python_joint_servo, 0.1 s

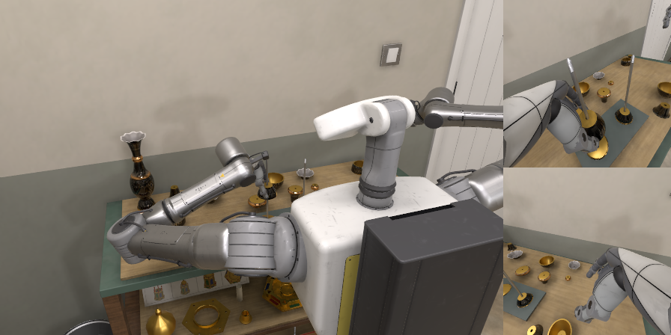R joints 45 108 -37 134 96 -38 61, 530 -325 1035, 0 50 -87, 100 0 0, 41, tips 12 11 134, 16 90 135, 7 47 80, -11 43 71. L joints 50 51 -41 137 57 -78 72, 535 62 934, -14 -37 -92, -94 34 0, 35, tips 13 -14 134, 16 -81 135, 7 -48 68, -12 -47 60. Torso joints 606. Base. Camera -466 381 1593, 85 -23 -48, -27 -96 -3
right.servo_j([0.783, 1.878, -0.644, 2.339, 1.667, -0.668, 1.064])
right.gripper.move(0.041)
right.move_thumb(0.012, 0.011, 0.134)
right.move_index(0.016, 0.090, 0.135)
right.move_middle(0.007, 0.047, 0.080)
right.move_ring(-0.011, 0.043, 0.071)
left.servo_j([0.871, 0.886, -0.714, 2.390, 0.991, -1.354, 1.259])
left.gripper.move(0.035)
left.move_thumb(0.013, -0.014, 0.134)
left.move_index(0.016, -0.081, 0.135)
left.move_middle(0.007, -0.048, 0.068)
left.move_ring(-0.012, -0.047, 0.060)
torso.move(0.606)
base.move(0.000, 0.000, 0.000)

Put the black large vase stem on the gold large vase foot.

left.servo_j([0.770, 0.857, -0.775, 2.368, 0.860, -1.297, 1.221])
left.gripper.move(0.019)
left.move_thumb(0.012, -0.035, 0.131)
left.move_index(0.018, -0.061, 0.131)
